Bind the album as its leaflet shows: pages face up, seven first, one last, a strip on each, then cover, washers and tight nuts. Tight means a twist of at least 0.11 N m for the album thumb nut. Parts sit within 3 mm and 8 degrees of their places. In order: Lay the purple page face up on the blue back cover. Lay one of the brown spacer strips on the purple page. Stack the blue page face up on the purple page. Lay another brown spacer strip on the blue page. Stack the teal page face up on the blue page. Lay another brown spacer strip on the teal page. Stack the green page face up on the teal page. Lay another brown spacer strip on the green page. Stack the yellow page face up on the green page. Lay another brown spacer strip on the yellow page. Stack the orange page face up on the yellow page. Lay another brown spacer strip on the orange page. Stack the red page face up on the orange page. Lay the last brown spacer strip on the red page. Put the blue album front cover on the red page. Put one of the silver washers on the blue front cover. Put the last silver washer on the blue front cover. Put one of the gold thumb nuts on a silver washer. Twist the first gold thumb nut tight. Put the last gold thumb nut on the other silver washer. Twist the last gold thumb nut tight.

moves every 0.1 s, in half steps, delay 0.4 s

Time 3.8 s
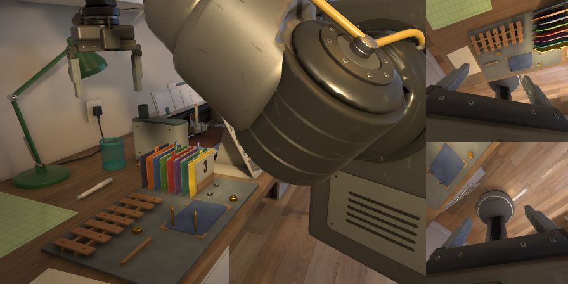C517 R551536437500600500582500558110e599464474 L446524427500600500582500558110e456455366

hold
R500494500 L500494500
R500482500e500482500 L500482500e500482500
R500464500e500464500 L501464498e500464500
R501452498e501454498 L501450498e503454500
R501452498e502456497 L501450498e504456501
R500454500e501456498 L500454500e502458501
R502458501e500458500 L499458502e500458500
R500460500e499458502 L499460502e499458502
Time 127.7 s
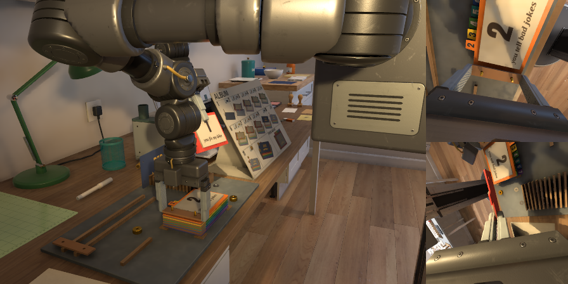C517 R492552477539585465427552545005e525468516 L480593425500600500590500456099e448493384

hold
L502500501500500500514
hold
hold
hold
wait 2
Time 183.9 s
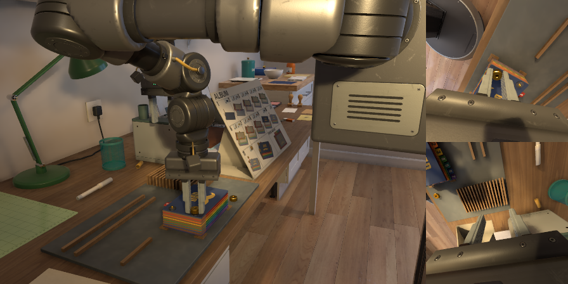C517 R461558499501600500410501544050e521466507 L487589422500600500403500525018e449490386

L500500500500614500500
L500500500500612500500e504490508
L500500500500606500500
L500500500500568500500
L500500500500524500500
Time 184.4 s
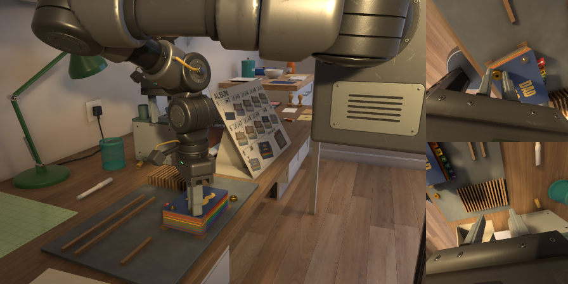C517 R461557499501600500410501544050e521466507 L487589422500600500473500596018e449489386

L500500500500504500500
hold
hold
hold
hold
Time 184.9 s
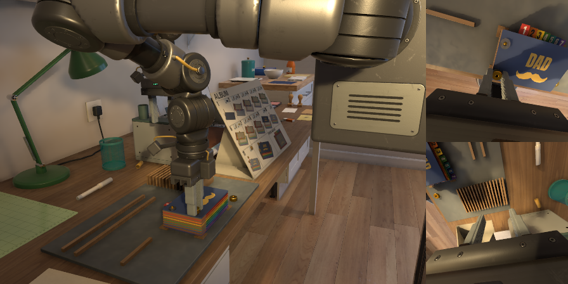C517 R461558499501600500410501544050e521466507 L487589422500600500543500590018e449487387

L500500500500498500514
L500500500500488500510
L500500500500452500500
L500500500500412500500
L502500501500390500500
L502500501500386500500e500504500
L500498500500386500500
L500498500500386500500
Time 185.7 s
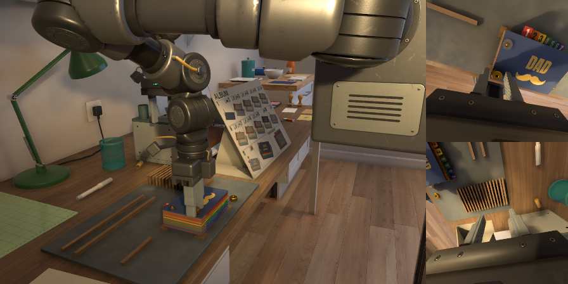C517 R461558499501600500410501544050e521466507 L487589422500600500529500596029e449488387

L501500498500386500500e498502496
L501500498500388500500
L500500500500386500500
L500500500500386500500
Re502500501 L500500500500386500500e500502500
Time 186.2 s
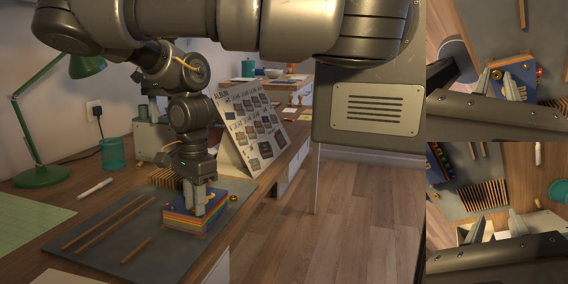C517 R461558499501600500410501544050e521466507 L487589422500600500433500574028e449489386

L500500500500386500500
L500500500500388500500
L500500500500388500500
L500500500500388500500
Re500500500 L500500500499386502500e502500504
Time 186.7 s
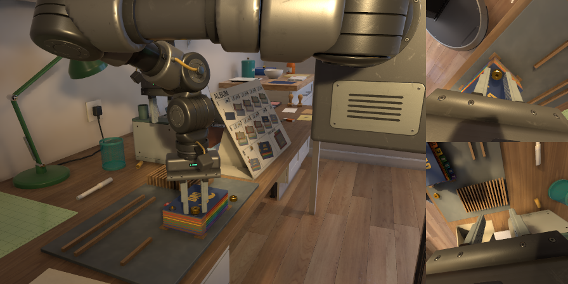C517 R461558499501600500410501544050e521466507 L487589422500600500402500479028e448491385

L502500501499386502500
L502498501500388500500
L500498500500386500500
Re500500500 L501500498500386500500e498502499
L501502498500386500500
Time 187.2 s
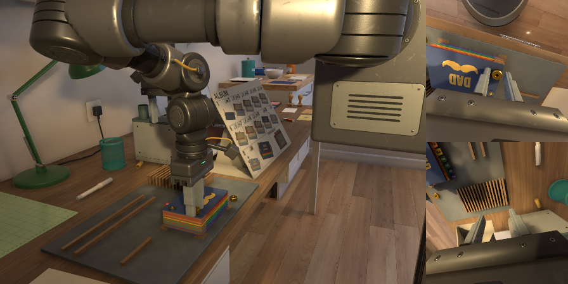C517 R461558499501600500410501544050e521466507 L487589422500600500469500405028e448492384

L500500500500388500500
L500500500500388500500e498502499
L500500500500386500500
L500500500500386500500
L500500500500392500500
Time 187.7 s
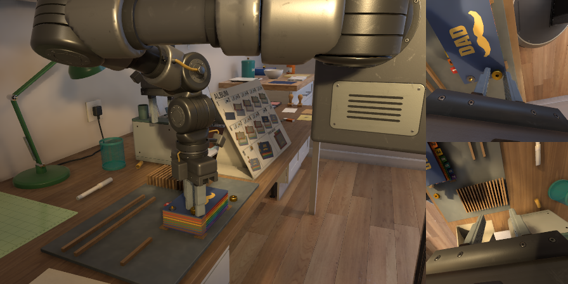C517 R461558499501600500410501544050e521466507 L487589422500600500566500425028e448493384

L500500500500428500500
L500500500500464500486
hold
L502498501500502500500
L502498501500510500500
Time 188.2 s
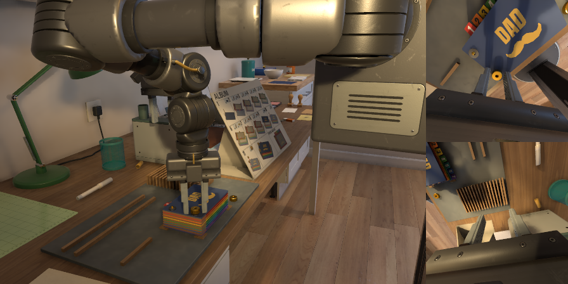C517 R461558499501600500410501544050e521466507 L487589422500600500598500518028e448495384

L500500500500520500500e499490502
L500500500500556500500
L500500500500592500493
L500500500500610500504
L500500500500612500500
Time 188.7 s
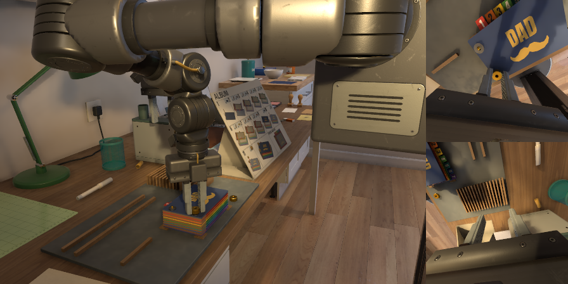C517 R461558499501600500410501544050e521466507 L487589422500600500596500529019e448495384

L500500500500614500500e499492504
L500500500500614500500
L500500500500614500500
L500500500500614500500
L500500500500612500500e500492503
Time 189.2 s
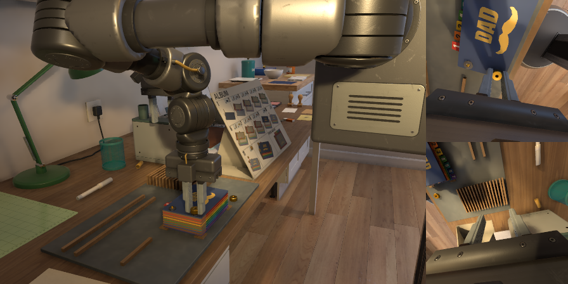C517 R461558499501600500410501544050e521466507 L487589422500600500589500454018e448494384

L500500500500614500500
L500500500500612500500
L500500500500614500500e500490503
L500500500500614500500
L502500501500614500500
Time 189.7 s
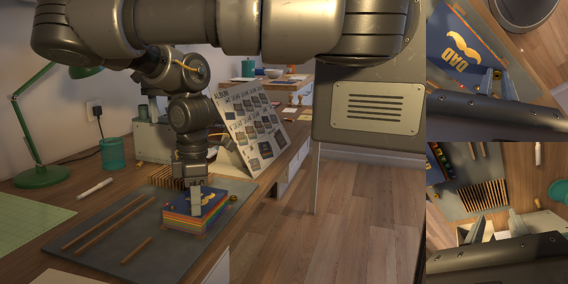C517 R461558499501600500410501544050e521466507 L487589422500600500505500400018e448493384

L502500501500614500500
L502500501500614500500
L500500500500614500500e500488503
L502500501500614500500
L502500501500614500500
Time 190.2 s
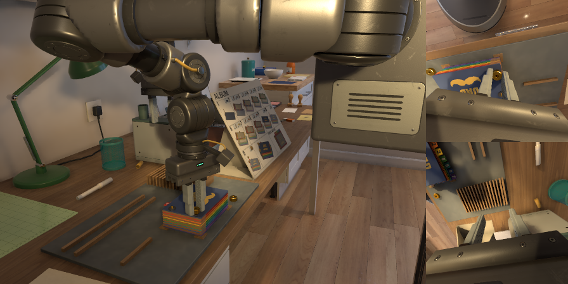C517 R461558499501600500410501544050e521466507 L487589422500600500417500445018e448491385

L502500501500614500500
L500500503500614500500
L502500501500614500500e500490503
L502500501500614500500
L502498501500612500500
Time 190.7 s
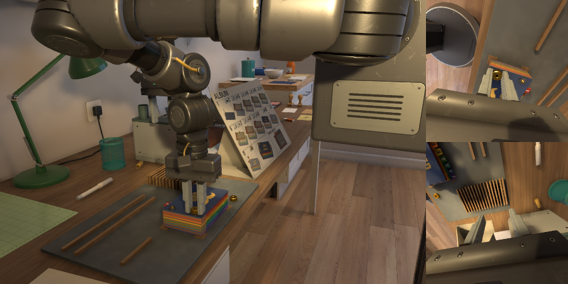C517 R461558499501600500410501544050e521466507 L487590422500600500410500545018e449490386

L502500501500614500500
L500500500500606500500
L502498501500566500500e500490503
L500498500500526500500
hold
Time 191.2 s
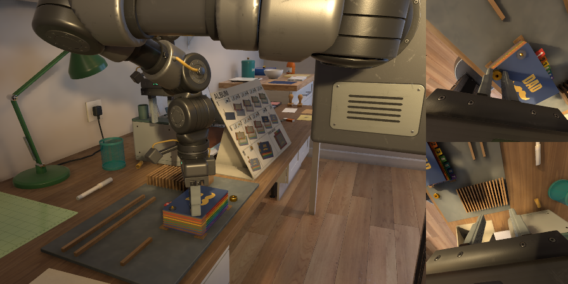C517 R461558499501600500410501544050e521466507 L487589422500600500493500600018e449488387

hold
hold
hold
hold
hold
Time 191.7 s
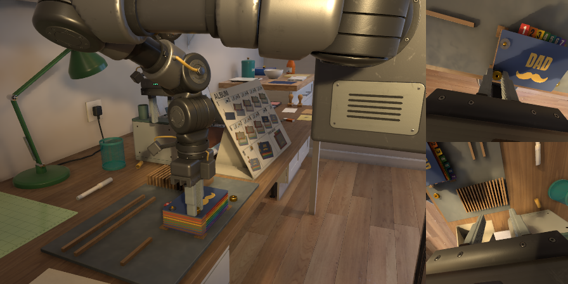C517 R461558499501600500410501544050e521466507 L487590422500600500543500590018e449487387

hold
L500498500500498500514
L502498501500488500510
L502498501500450500500
L500498500500410500500
L501500498500390500500
L501500498500388500500e498502496
L500500500500388500500
L499500502500386500500
L500500500500386500500
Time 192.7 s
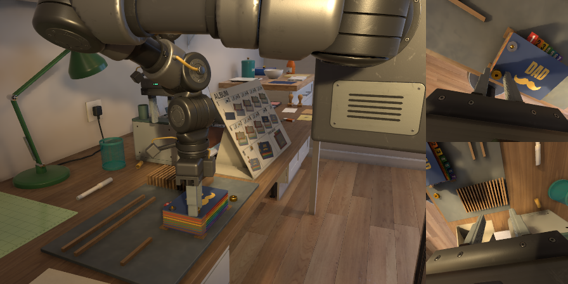C517 R461558499500600500410501544050e521466507 L487589422500600500509500600028e449488387

Re500502500 L500500500502386501500e500502497
L501500498500388500500
L500498500500386500500
L500498500500386500500
Re502500501 L500500500500386500500e500502503
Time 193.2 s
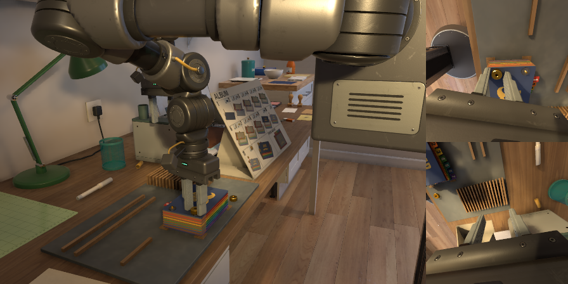C517 R461558499501600500410501544050e521466507 L487589422500600500419501558028e449490385

L501502498500388500500
L500500500500388500500
L502500501500386500500
L500500500500388500500
L500500500500386500500e500502503
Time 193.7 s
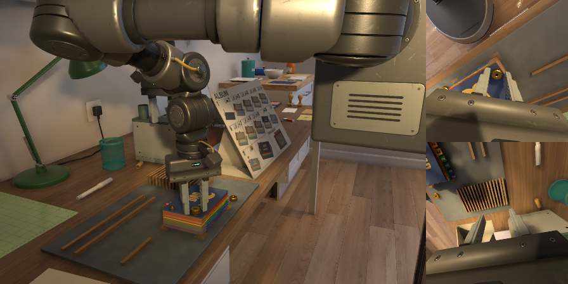C517 R461558499501600500410501544050e521466507 L487589422500600500409500459028e448491385

L500500500500386500500
L502500501500386500500
L501500498498388499500
L501498498498386499500e500502503
L500500500500386500500
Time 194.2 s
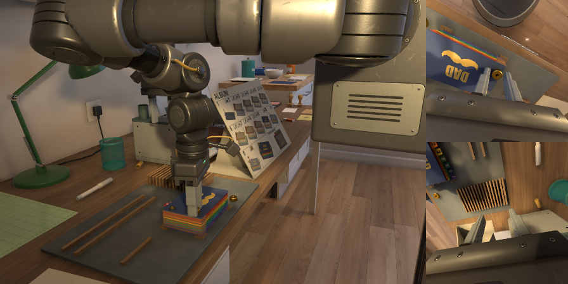C517 R461558499501600500410501544050e521466507 L487589422500600501489500401028e448492384

L500500500500388500500
L500500500500386500500e498500499
L500500500500388500500
L500498500500394500500
L500500500500426500500
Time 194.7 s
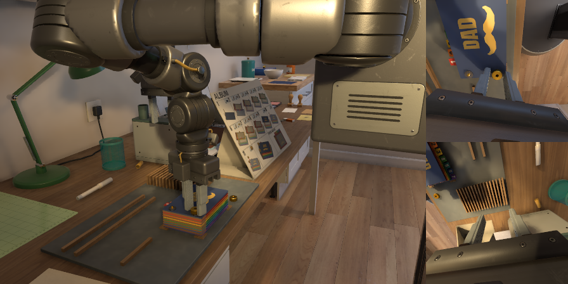C517 R461558499501600500410501544050e521466507 L487589422500600500580500440028e448494384

L500500500500462500486
hold
L500500500500502500500
L500500500500510500500
L500500500500520500500
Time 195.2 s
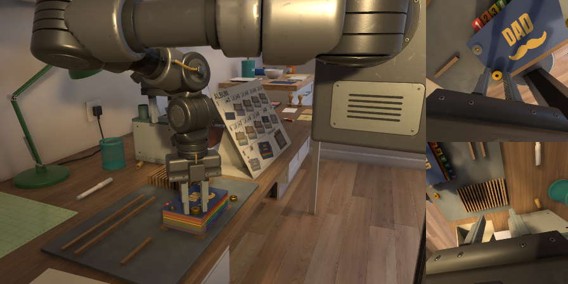C517 R461558499501600500410501544050e521466507 L487589422500600500596500528028e448495383

L500500500500554500493
L500500500500592500504e499490504
L500500500500610500500
L500500500500612500500
L500500500500612500500
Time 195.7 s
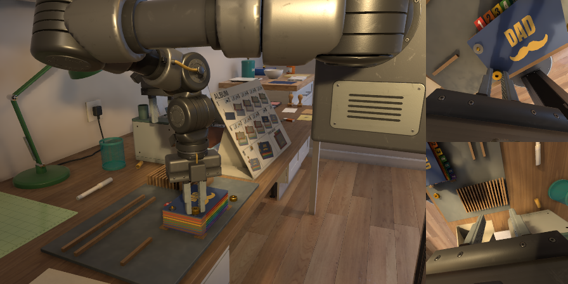C517 R461558499501600500410501544050e521466507 L487589422500600500596500526019e448495383

L500500500500614500500
L500500500500614500500e501492506
L500500500500616500500
L500500500500614500500
L500500500500614500500
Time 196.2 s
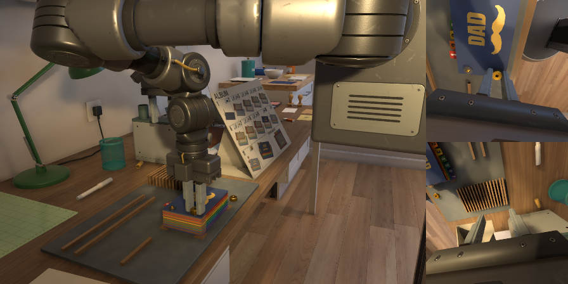C517 R461558499501600500410501544050e521466507 L487589422500600500578500438019e448494384

L500500500500612500500e503490507
L502500501500614500500
L502500501500614500500
L502500501500614500500
L500500500500614500500e500492503
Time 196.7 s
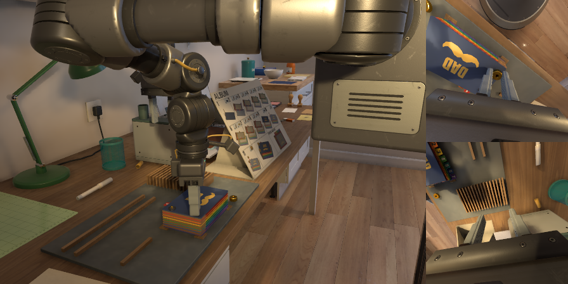C517 R461558499501600500410501544050e521466507 L487589422500600500485500401019e448493384

L500500500501614498500
L502500501500612500500
L502500501500614500500
L502500501501616498500e502494501
L502500501501612498500
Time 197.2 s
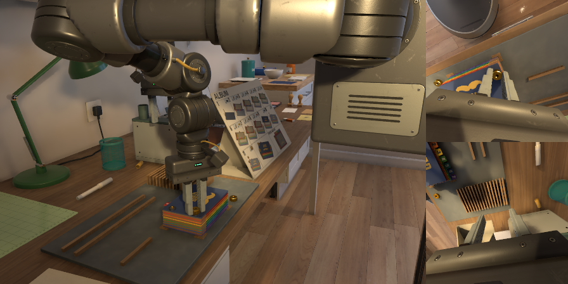C517 R461558499501600500410501544050e521466507 L487589422500600500407500463019e449491385

L502500501500612500500
L502500501500614500500e500494503
L502500501500614500500
L502500501500614500500
L502500501498614499500e500492503
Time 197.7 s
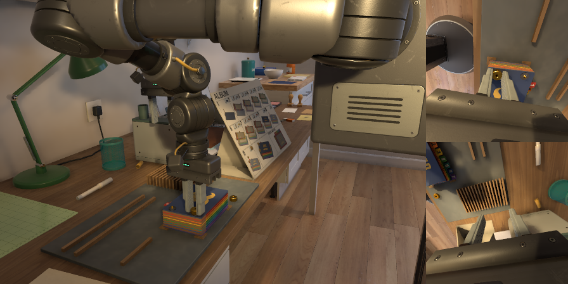C517 R461558499501600500410501544050e521466507 L487589422500600500421500561019e449489386

L502500501498606499500
L502500501500566500500
L502500501500526500500
hold
hold
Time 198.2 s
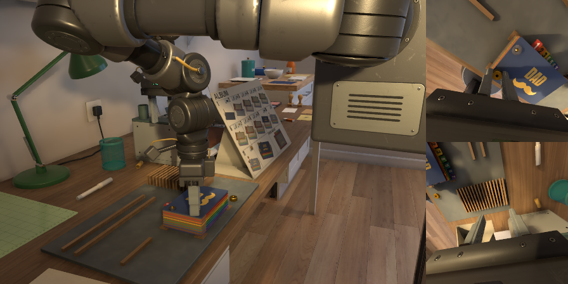C517 R461558499501600500410501544050e521466507 L487589422500600500514500599019e449488387

hold
L500500500500496500514
L500500500500488500510
L500500500500450500500
L500500500500410500500e500500500
L501500498500390500500
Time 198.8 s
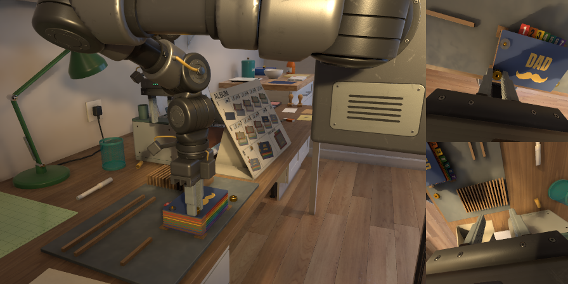C517 R461558499501600500410501544050e521466507 L487589422500600500543500590019e449488387

L500500500500386500500
L500500500500386500500
L500498500500386500500e500504497
L500498500500386500500
L500500500500388500500
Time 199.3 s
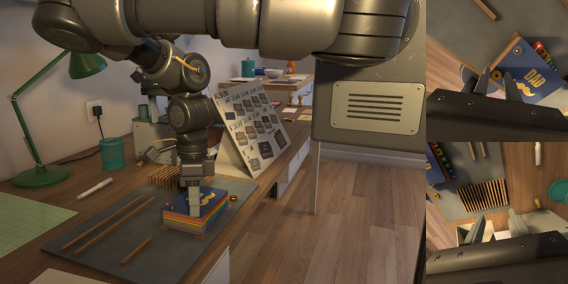C517 R461558499501600500410501544050e521466507 L487589422500600500489500599029e449488387

L500500500500388500500e502506501
L500500500500386500500
L500500500500386500500
Re500498500 L501500498500386500500e500502500
L501500498499386502500
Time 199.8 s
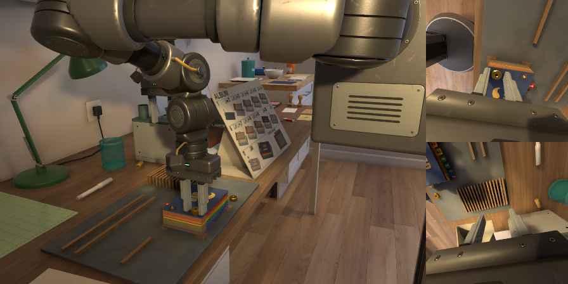C517 R461558499501600500410501544050e521466507 L487589422500600500409500540029e449490385

L502500501499388502500
L502500501500386500500
L500500500500386500500
L498500499500388500500e500502500
L500500500500386500500
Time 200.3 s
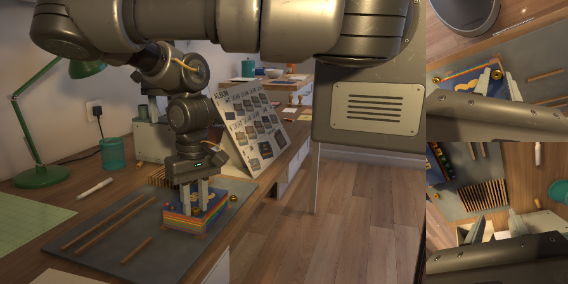C517 R461557499501600500410501544050e521466507 L487589422500600500419500441029e449491385

L502498501500388500500
L502500501500388500500
L500500500500386500500e498502499
L498500499500392500500
L500498500500420500500
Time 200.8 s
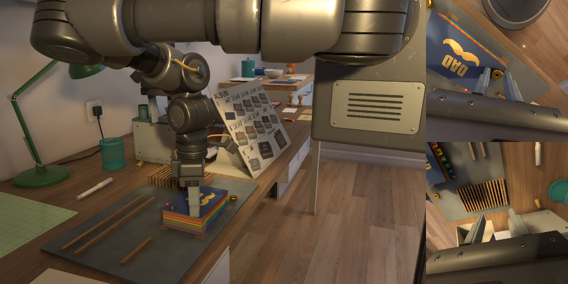C517 R461557499501600500410501544050e521466507 L487589422500600500511500401029e448493384

L501500498500454500484
hold
L500500500500498500500
L500500500500506500500
L500500500500516500500
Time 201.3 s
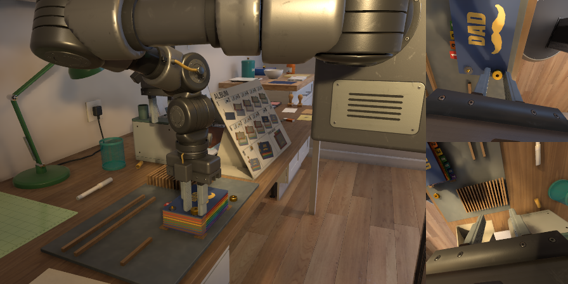C517 R461558499501600500410501544050e521466507 L487589422500600500586500450029e448494384

L500500500500552500500
L500500500500590500500e501490506
L500500500500610500490
L500500500500614500500
L502500501500614500500
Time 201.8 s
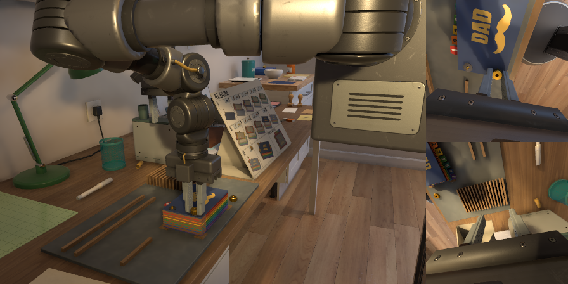C517 R461558499501600500410501544050e521466507 L487589422500600500588500453019e448494383

L502500501500612500500
L502500501500614500500e501488506
L500500500500614500500
L500500500500614500500
L500500500500614500500
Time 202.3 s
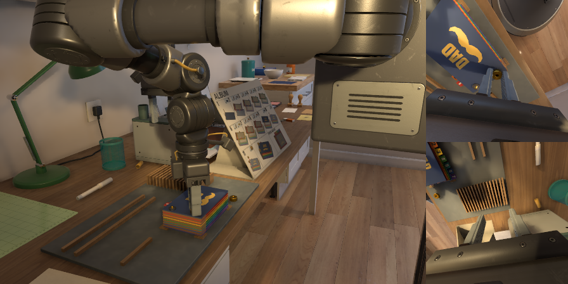C517 R461558499501600500410501544050e521466507 L487589422500600500503500400018e448493384

L500500500500614500500
L500500500500614500500e500492503
L500500500500614500500
L500500500500612500500
L500500500500612500500e500490503
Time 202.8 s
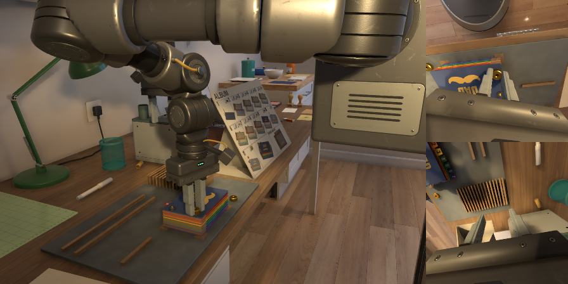C517 R461558499501600500410501544050e521466507 L487590422500600500415500447018e448491385

L500500500500608500500
L500500500500582500500
L500500500500550500500
L500500500500534500500
L500500500500530500500
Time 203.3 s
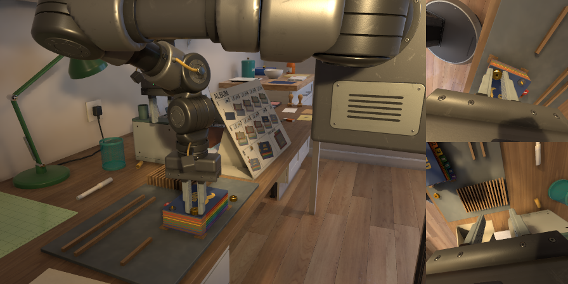C517 R461558499501600500410501544050e521466507 L487590422500600500407500537018e449490386

L500500500500530500500
L500500500500530500500
L500500500500532500500
L500500500500532500500
L500500500500530500500
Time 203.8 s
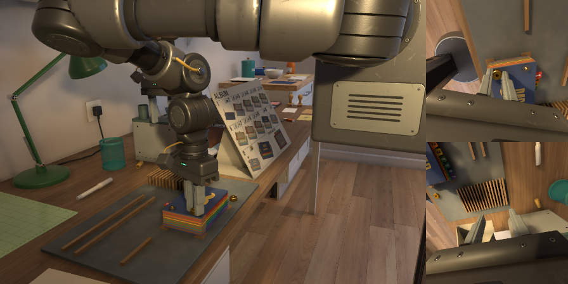C517 R461558499501600500410501544050e521466507 L487590422500600500437500578018e449489386

L500500500500528500500
L500500500500518500500
L500500500500508500500
hold
hold
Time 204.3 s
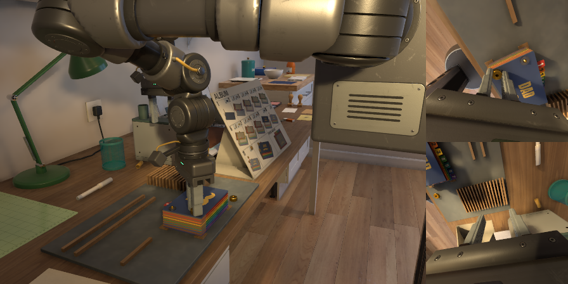C517 R461558499501600500410501544050e521466507 L487590422500600500461500592018e449489386

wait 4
L500502500
hold
hold
L500502500500512500500
L500502500500524500500e500492503
L500502500500528500500
L500502500500530500500
